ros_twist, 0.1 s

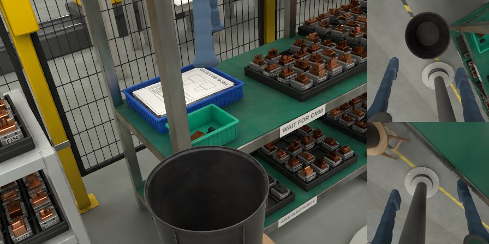R 416 0 1025, 0 0 -100, 38 -93 0, 124. L 473 489 1003, 0 0 -100, 38 -93 0, 124. Camera 215 961 1207, 48 -69 -54, -86 -50 -13

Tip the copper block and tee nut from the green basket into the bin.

right_twist: {linear: {x: 0.000, y: 0.000, z: 0.000}, angular: {x: 0.00, y: 0.00, z: 0.00}}
right_gripper: {position: 0.124}
left_twist: {linear: {x: 0.028, y: -0.113, z: -0.110}, angular: {x: -0.02, y: -0.12, z: -0.17}}
left_gripper: {position: 0.101}
